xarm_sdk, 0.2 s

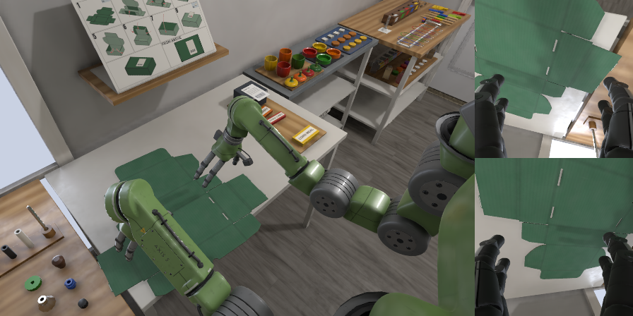R 614 -152 960, 27 15 -95, 0 99 16, 126, tips 18 -74 147, 18 74 147, -18 74 147, -18 -74 147. L 614 141 963, 27 -15 -95, 0 99 -16, 126, tips 18 74 147, 18 -74 147, -18 -74 147, -18 74 147. Base. Camera 172 338 1703, 41 -55 -72, -79 -62 3
right.set_servo_cartesian([614.0, -151.6, 960.2, 170.7, 15.7, 177.3])
right.set_gripper_position(850)
right.move_thumb(18.4, -73.8, 146.7)
right.move_index(18.4, 73.7, 146.7)
right.move_middle(-18.4, 73.7, 146.7)
right.move_ring(-18.4, -73.7, 146.7)
left.set_servo_cartesian([613.7, 141.0, 962.9, -170.6, 15.6, -177.2])
left.set_gripper_position(850)
left.move_thumb(18.4, 74.0, 146.6)
left.move_index(18.4, -74.0, 146.6)
left.move_middle(-18.4, -74.0, 146.6)
left.move_ring(-18.4, 74.0, 146.6)
base.move(0.0, 0.0, 0.0)

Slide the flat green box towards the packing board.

right.set_servo_cartesian([613.9, -152.1, 960.0, 170.6, 15.7, 177.3])
right.move_index(18.4, 73.6, 146.7)
right.move_middle(-18.4, 73.6, 146.7)
left.set_servo_cartesian([613.4, 140.3, 963.1, -170.7, 15.7, -177.3])
left.move_index(18.4, -74.1, 146.5)
left.move_middle(-18.4, -74.1, 146.5)
left.move_ring(-18.4, 74.1, 146.5)
base.move(8.1, 35.8, -3.0)
